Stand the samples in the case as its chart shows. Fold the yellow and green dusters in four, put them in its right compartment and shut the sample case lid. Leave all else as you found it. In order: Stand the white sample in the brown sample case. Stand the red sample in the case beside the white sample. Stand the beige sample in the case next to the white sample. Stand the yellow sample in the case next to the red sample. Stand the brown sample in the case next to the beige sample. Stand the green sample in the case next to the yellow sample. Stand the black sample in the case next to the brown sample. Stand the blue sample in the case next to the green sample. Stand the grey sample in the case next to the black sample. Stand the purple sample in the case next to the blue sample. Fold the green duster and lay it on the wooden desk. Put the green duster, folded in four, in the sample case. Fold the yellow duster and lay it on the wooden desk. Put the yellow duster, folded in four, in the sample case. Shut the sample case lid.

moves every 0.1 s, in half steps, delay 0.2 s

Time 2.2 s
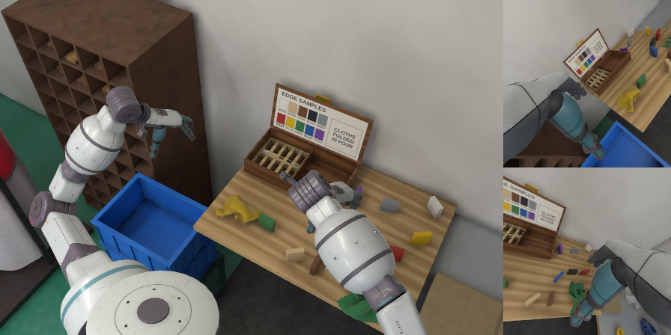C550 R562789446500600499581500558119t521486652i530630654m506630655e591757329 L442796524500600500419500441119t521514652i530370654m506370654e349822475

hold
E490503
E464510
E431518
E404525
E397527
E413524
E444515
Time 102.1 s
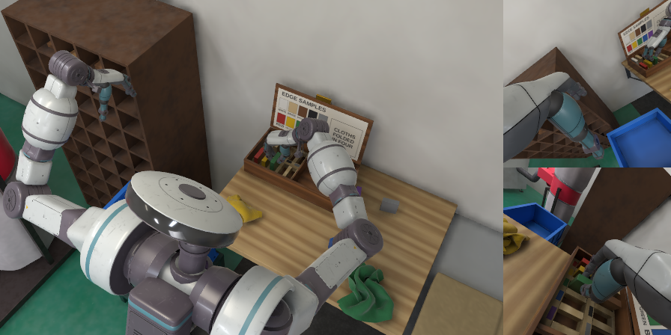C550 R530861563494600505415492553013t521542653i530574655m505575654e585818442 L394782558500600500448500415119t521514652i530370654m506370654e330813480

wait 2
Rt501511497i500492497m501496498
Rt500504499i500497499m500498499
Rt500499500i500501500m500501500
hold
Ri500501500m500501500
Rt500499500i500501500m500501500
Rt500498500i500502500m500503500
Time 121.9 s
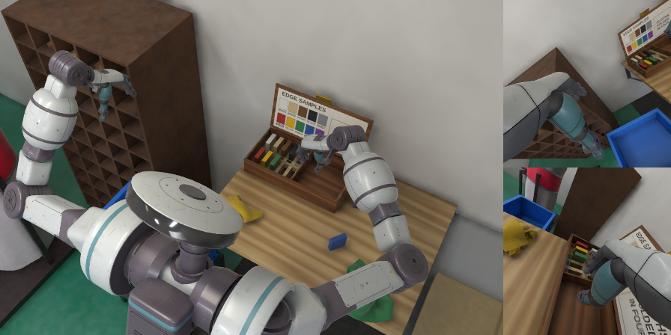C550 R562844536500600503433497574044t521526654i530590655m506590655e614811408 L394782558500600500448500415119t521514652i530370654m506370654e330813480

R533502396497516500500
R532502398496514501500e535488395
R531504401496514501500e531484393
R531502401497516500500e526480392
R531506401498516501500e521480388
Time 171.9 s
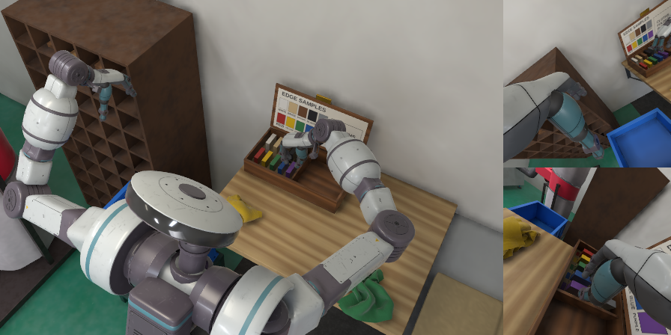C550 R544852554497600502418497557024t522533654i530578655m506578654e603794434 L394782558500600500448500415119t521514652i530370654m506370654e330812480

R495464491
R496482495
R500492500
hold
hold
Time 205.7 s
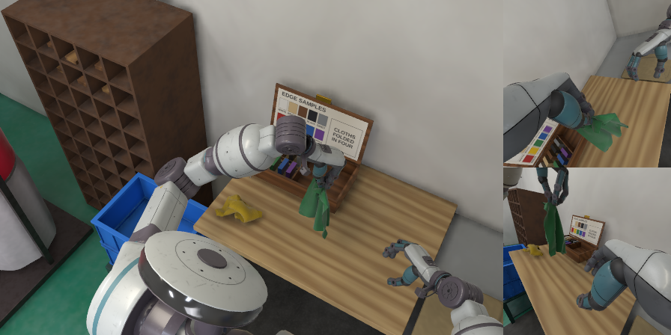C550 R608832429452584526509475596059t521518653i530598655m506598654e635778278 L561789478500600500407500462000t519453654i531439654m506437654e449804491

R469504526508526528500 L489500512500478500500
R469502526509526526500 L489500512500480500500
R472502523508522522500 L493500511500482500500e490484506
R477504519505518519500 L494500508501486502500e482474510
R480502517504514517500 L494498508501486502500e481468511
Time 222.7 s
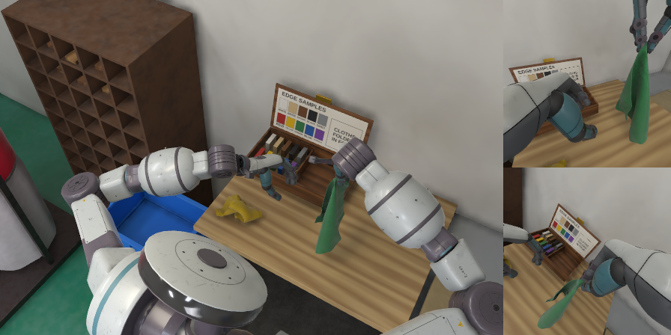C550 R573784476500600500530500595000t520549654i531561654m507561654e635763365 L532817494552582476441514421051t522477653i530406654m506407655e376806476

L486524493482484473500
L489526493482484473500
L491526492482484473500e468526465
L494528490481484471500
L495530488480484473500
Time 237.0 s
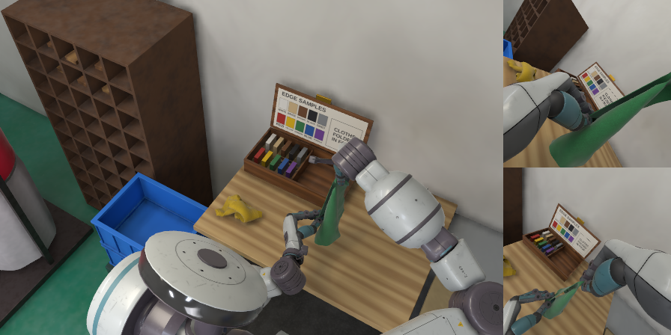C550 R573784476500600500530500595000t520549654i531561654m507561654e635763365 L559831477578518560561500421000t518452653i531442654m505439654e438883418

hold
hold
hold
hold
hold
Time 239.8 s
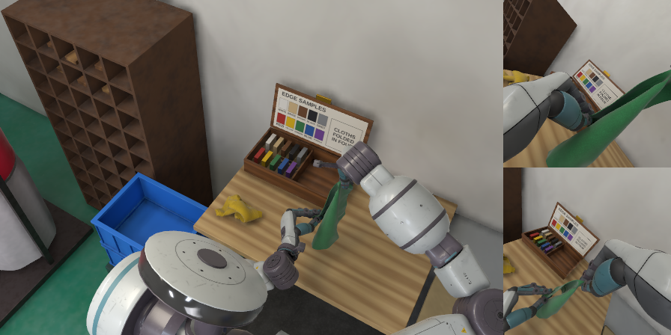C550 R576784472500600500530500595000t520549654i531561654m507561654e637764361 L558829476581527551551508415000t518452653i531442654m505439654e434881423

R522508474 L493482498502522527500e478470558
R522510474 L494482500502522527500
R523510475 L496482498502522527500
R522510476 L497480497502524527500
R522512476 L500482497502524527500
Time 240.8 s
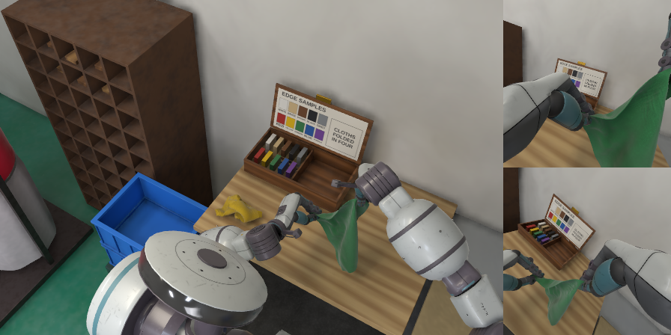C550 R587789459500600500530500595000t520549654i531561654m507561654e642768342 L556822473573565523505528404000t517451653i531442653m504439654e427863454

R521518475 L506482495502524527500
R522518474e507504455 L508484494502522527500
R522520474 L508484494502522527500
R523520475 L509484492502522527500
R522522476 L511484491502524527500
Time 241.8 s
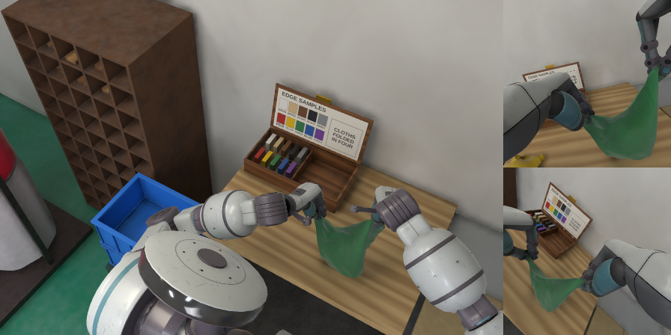C550 R598800446500600500530500595000t520549654i531561654m507561654e644773322 L559816468539592503456522413000t517451653i531442653m504438655e439840475

R522526476 L518486487500522528500
R522528476 L520486486502522527500
R522526476 L518490487502522524500
R519524479 L518490487501520523500e532446525
R516520481 L514492488501516520500e520432533
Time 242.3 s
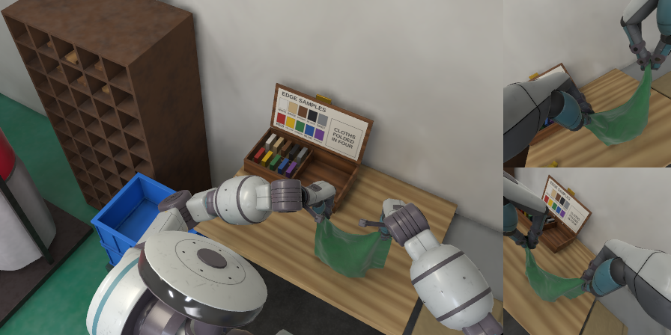C550 R604806440500600500530500595000t520549654i531561654m507561654e643775312 L563813465516599500437510423000t516451653i531442653m504438655e450829481

R511518485 L512492490501514517500e513426534
R510514487 L509496492500510513500e508442525
R508510491 L509494495501508510500e507454518
R506508495 L506496495500506506500e503464513
R505506496 L505498496500504503500e499472511
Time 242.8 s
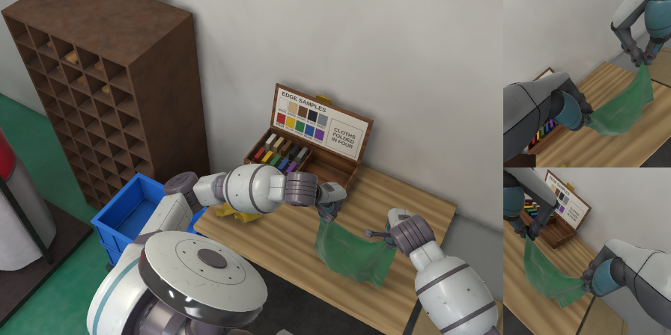C550 R607810437500600500530500595000t520549654i531561654m507561654e643776307 L565812463503600500428502430000t516451653i531442653m504438655e454815487

L502500499e497482505
hold
L498498501500500500500
hold
hold
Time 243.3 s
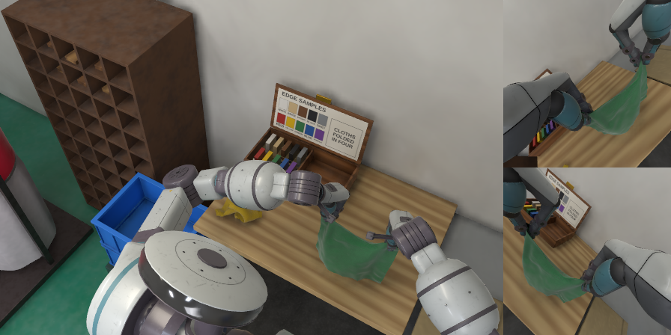C550 R607811436500600500530500595000t520549654i531561654m507561654e643776305 L566811462500600500427500432000t516451653i531442653m504438655e454809489

hold
hold
hold
hold
hold
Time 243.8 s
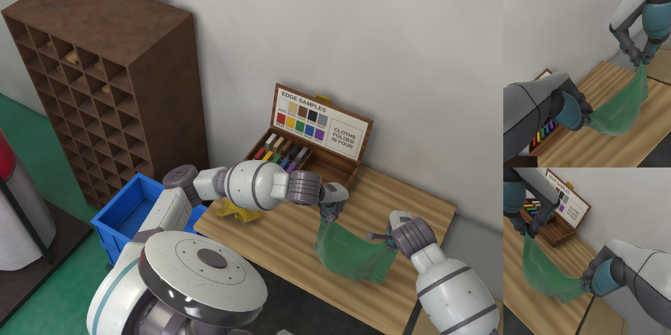C550 R607811436500600500530500595000t520549654i531561654m507561654e643776305 L566811462500600500427500432000t516451653i531442653m504438655e454809489

hold
hold
hold
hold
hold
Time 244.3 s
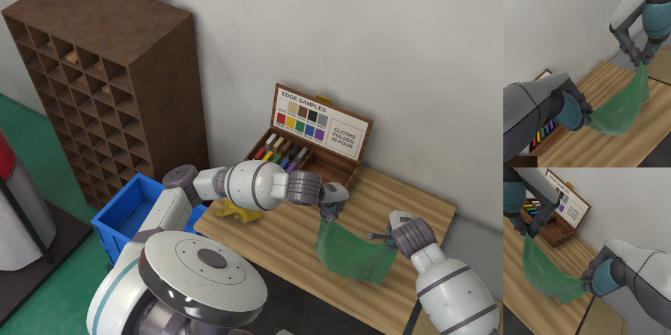C550 R607811436500600500530500595000t520549654i531561654m507561654e643776305 L566811462500600500427500432000t516451653i531442653m504438655e454809489

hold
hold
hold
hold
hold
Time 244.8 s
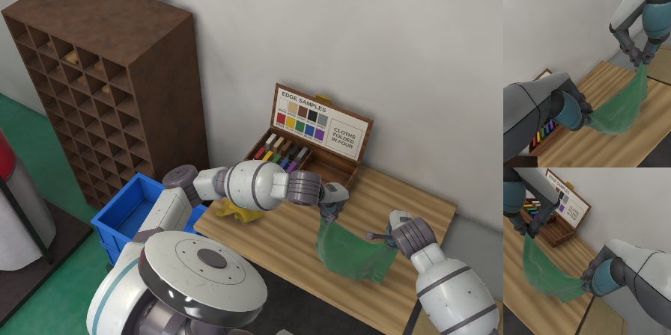C550 R607811436500600500530500595000t520549654i531561654m507561654e643776305 L566811462500600500427500432000t516451653i531442653m504438655e454809489

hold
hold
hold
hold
R502500499503502503500 L500502500e497492503
R500502497505502506500 L500504500499498498500e492484506
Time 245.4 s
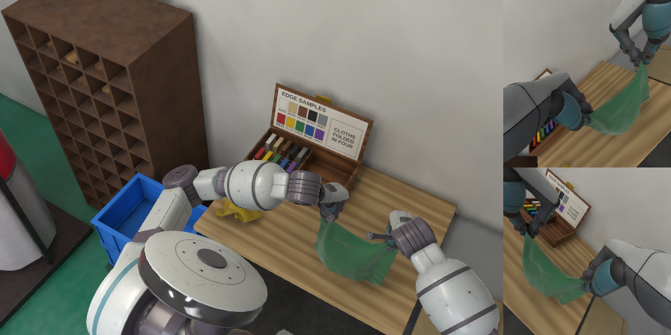C550 R607811436500600500530500595000t520549654i531561654m507561654e643776305 L566811462500600500427500432000t516451653i531442653m504438655e454809489

R502504496506504510500 L497504500499494498500e489480509
R502506493507504515500 L496506498497494497500e488484507
R505506493510506518500 L495508497497492497500e490494503
R506510492511506519500 L495508497497492497500
R504510492512506521500 L495508497497492497500
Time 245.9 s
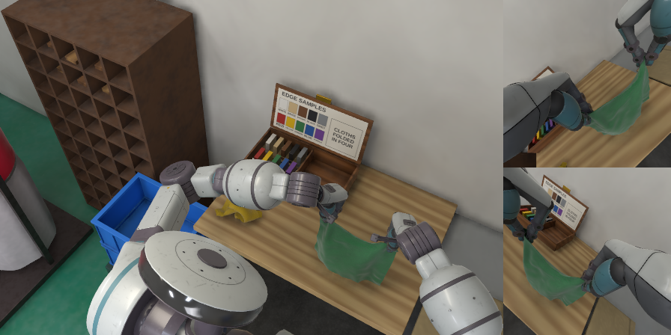C550 R607812435490599505533498594000t520549654i531561654m507561654e642777299 L565813462502600499430501429000t516451653i531442653m504438655e451806490

R505510491512506521500 L496510498497492497500
R504510492512506521500 L494510500497490497500
R505508493512506521500 L494508500497490497500
R504508492511506519500 L496508498497492497500
R503508495510506518500 L496508498497492497500
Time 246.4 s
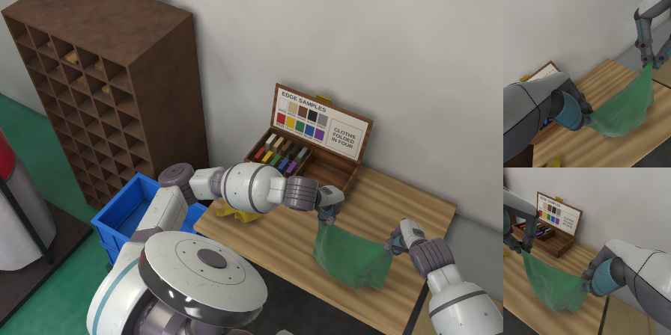C550 R608814434473595516539495592000t520549654i531561654m507561654e639777288 L564815461505600497436501424000t517451653i531442653m504438655e450809490

R503508495509504514500 L497506500
R502504496506502510500 L497504500499496498500
R500502497
hold
hold
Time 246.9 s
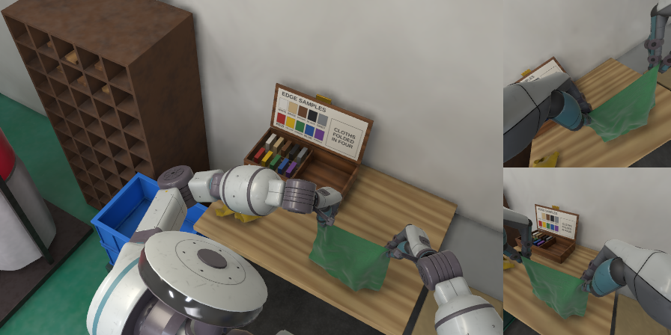C550 R608815433464590523542494590000t520549654i531561654m507561654e637777283 L563816461507600495439501421000t517451653i531442653m504438655e449811489

R500500500500502500500 L500502500
hold
hold
hold
hold
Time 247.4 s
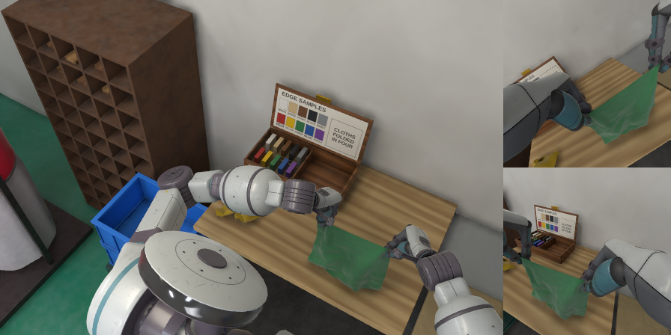C550 R608816433464591523543494590000t520549654i531561654m507561654e637777283 L563816461507600495439501421000t517451653i531442653m504438655e449811489

hold
R504504505 L503504503
R506508508 L506508508
R509514514 L509514514
R511518517 L513516518
R515522521 L515520521
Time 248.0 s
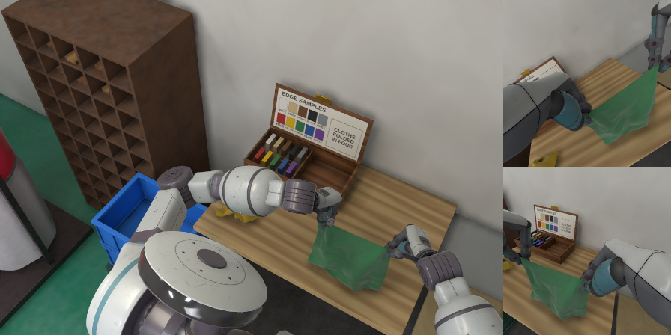C550 R608816434464590523543494590000t520549654i531561654m507561654e638777283 L564817462507600495439501421000t517451653i531442653m504438655e449811489

R518524524 L516522523
R518524524 L516524526500498500500
R518526524e505504522 L518526524
R515524524 L516526523
R516524523 L516526523
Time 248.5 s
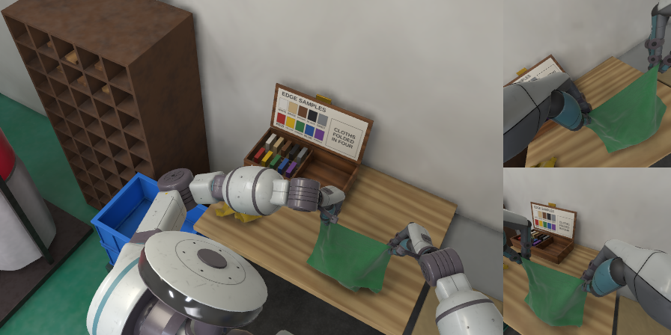C550 R612822439464590523543494590000t520549654i531561654m507561654e639780289 L568822468507600495439500420000t517451653i531442653m504438655e449814488

R516526523 L515526524
R518526524 L516526523
R516526523 L516526523
R516526523 L516526523e500504500
R516526523 L516526523e500502500
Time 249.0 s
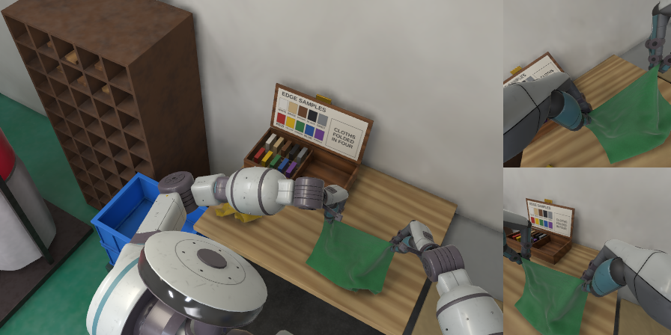C550 R616829445464590523543494590000t520549654i531561654m507561654e640783295 L572829473507600495439500420000t517451653i531442653m504438655e449816487

R516526523 L516526523
R516526523 L516526523
R516528523 L515526521
R516528523 L515526521
R518526521 L516526523
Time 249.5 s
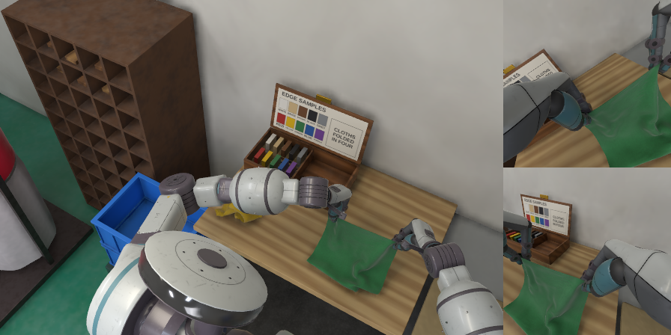C550 R620835450464590523543494590000t520549654i531561654m507561654e641785299 L576835479507600495439500420000t517451653i531442653m504438655e450817487

R516526523 L516528523
R516526523 L516528523
R516526523 L515526521
R516526523 L515526521
R516526523e501506523 L515526521
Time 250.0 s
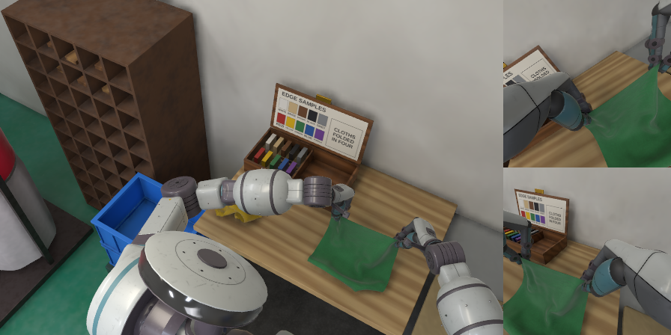C550 R624841456464590523543494590000t520549654i531561654m507561654e641789305 L580842484507600495439500420000t517451653i531442653m504438655e451820485

R516528523 L516528523
R516526523 L516526523
R515530521 L515528521
R518526521 L516528523e507504499
R516524523 L516526523
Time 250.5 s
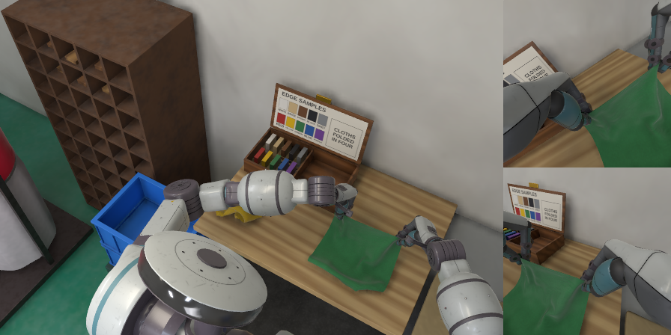C550 R629849462464590523543494590000t520549654i531561654m507561654e641792312 L585849490507600495439500420000t517451653i531442653m504438655e453822484

R516526523 L516526523
R518524524 L516524523
R518524524 L516526523
R518524524 L516526526
R518524524 L518522524
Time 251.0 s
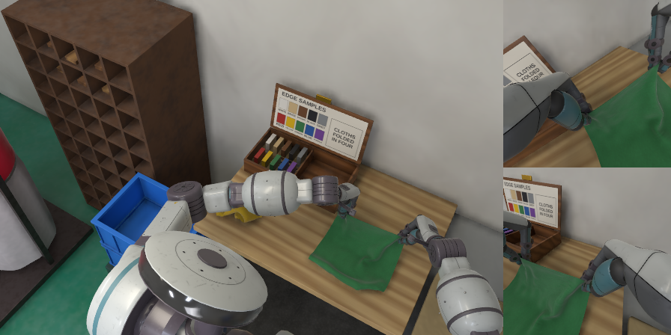C550 R633855468464590523543494590000t520549654i531561654m507561654e641796318 L589856496507600495439500420000t517451653i531442653m504438655e456823483

R519522526 L519520526
R520518527e498506528 L519518526
R520516527e497504531 L520516527
R522514529 L519514529
R520514527 L522514529
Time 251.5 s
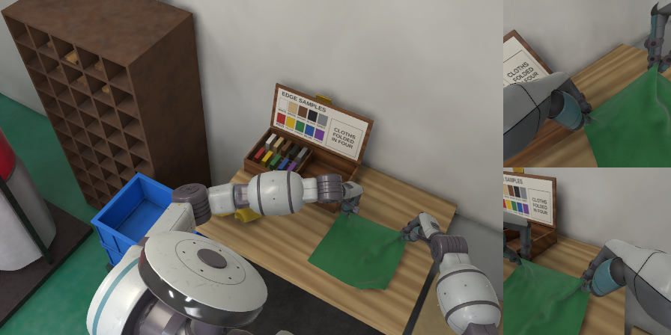C550 R638861475464590523543494590000t520549654i531561654m507561654e640799326 L594861503507600495439500420000t517451653i531442653m504438655e460824482

R519512526 L519512526
R518508524 L518508524e516492500
R514506520 L513506518e510492502
R509504514 L509504514
R505502506 L505502506
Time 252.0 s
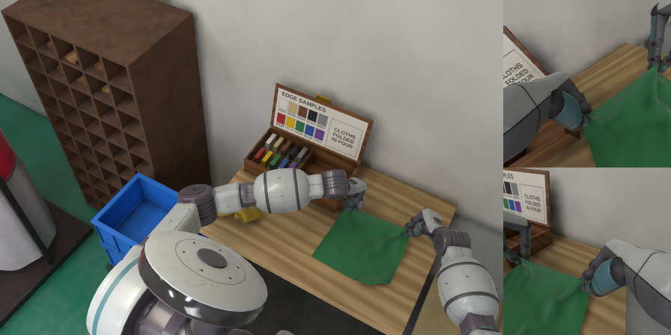C550 R642864481464590523543494590000t520549654i531561654m507561654e639801333 L598864509507600495439500420000t517451653i531442653m504438655e464822481

R503498503502502499500
L500498500
hold
hold
R503500503 L504500505
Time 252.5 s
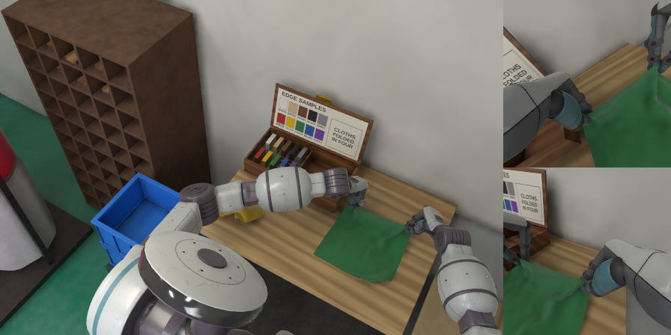C550 R643864483465591523543494590000t520549654i531561654m507561654e639802333 L599864511507600495439500420000t517451653i531442653m504438655e465822481

R506500508 L506500508
R512500514 L512500511
R516502516 L516502516
R518502519 L518502521
R518502521500498500500 L519502523
